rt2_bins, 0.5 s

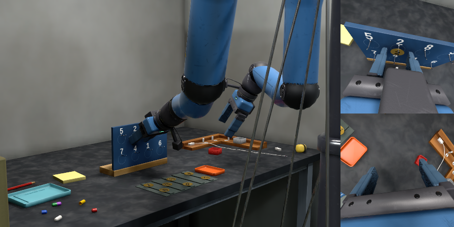R 402 -429 984, 53 5 -85, 61 -71 34, 94. L 580 -165 964, 83 -15 -54, -18 -98 1, 46. Camera -350 1017 1281, 56 -82 -15, -83 -56 0

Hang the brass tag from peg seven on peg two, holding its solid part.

0 128 128 128 128 128 128 0 116 130 131 128 128 128 130
